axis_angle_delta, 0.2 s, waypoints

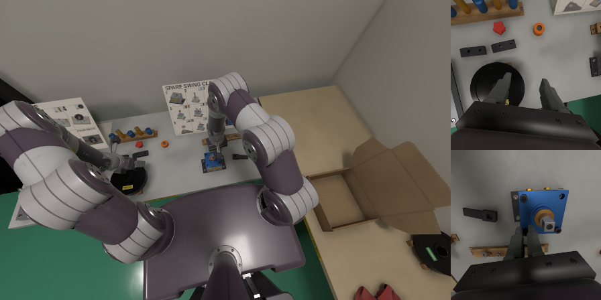R 414 -54 94, 1 1 -100, -13 99 0, 12. L 397 339 165, 36 -14 -92, -35 -94 0, 60. Base. Camera 6 -10 902, 45 -9 -89, -20 -98 0

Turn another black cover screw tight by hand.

right position: 0.0 -0.1 0.0; rotation: 0.00 0.02 -1.00 18.5; gripper: 0.0
left position: 0.0 -0.1 0.0; rotation: -0.06 0.06 -1.00 0.5
base: 0.0 0.0 0.0
